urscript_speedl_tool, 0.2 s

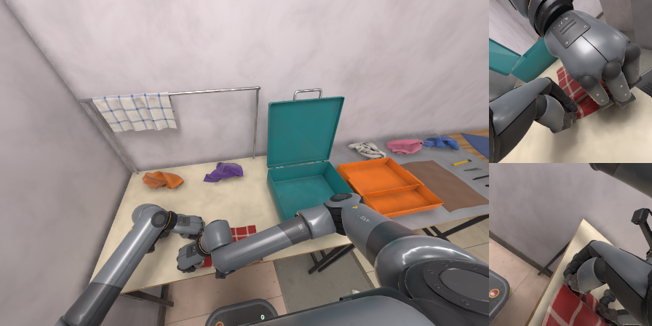R -176 664 148, -1 100 1, -98 -1 -18, 0, tips 17 44 122, 24 53 123, 6 55 124, -13 50 121. L -188 664 248, 5 100 1, -98 5 -19, 0, tips 18 -42 121, 24 -55 124, 6 -56 123, -13 -53 121. Base. Head -10 45. Camera 683, 0 71 71, 100 0 0

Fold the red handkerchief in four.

speedl(in_tool([0.001, -0.028, -0.071, 0.00, 0.00, 0.00]), a=5) # right
rq_move(255) # right
set_thumb([0.000, 0.000, 0.000]) # right
set_index([0.000, 0.000, 0.000]) # right
set_middle([0.000, 0.000, 0.000]) # right
set_ring([0.000, 0.000, 0.000]) # right
speedl(in_tool([0.002, -0.031, -0.068, 0.00, 0.00, 0.00]), a=5) # left
rq_move(255) # left
set_thumb([0.000, 0.000, 0.000]) # left
set_index([0.000, 0.000, 0.000]) # left
set_middle([0.000, 0.000, 0.000]) # left
set_ring([0.000, 0.000, 0.000]) # left
set_base([0.000, 0.000, 0.00])
set_head([0.00, 0.00])
